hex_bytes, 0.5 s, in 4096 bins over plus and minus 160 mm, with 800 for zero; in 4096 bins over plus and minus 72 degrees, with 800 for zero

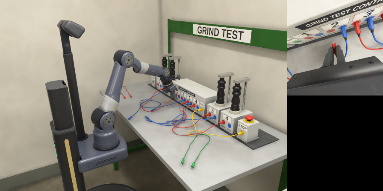R 189 663 1608, 37 91 18, 42 0 -91, 11. Base. Camera 1581, -2 37 93, 100 5 0

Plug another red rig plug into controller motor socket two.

81780584C7FB8057F7FFF800800800
